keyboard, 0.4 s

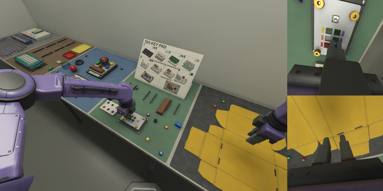R 446 484 195, 0 100 0, -66 0 -75, 24. L -88 595 366, 0 100 0, -52 0 -85, 3. Base. Camera 637, 0 75 66, 100 0 0

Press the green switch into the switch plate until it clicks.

L> f12 x3
